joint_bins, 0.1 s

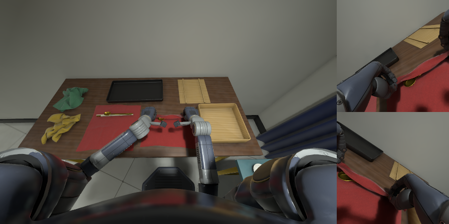R joints 53 -16 -57 107 -8 -46 1, 466 -106 51, 24 10 -96, 97 0 25, 0, tips 15 44 122, 21 57 125, 4 54 124, -12 52 121, -27 54 109. L joints 71 28 -115 106 -14 -57 60, 466 91 50, 25 -10 -96, -97 0 -25, 0, tips 15 -42 122, 21 -56 125, 5 -58 124, -12 -54 121, -28 -56 109. Torso joints 646. Base. Head 0 57. Camera 102 1 674, 54 0 -84, 0 -100 0

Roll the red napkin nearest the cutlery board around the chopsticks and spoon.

126 124 133 128 129 131 124 0 128 128 128 128 128 128 128 128 128 128 128 128 128 128 128 132 129 122 129 125 129 131 0 128 128 128 128 128 128 128 128 128 128 128 128 128 128 128 128 128 128 128 128 128
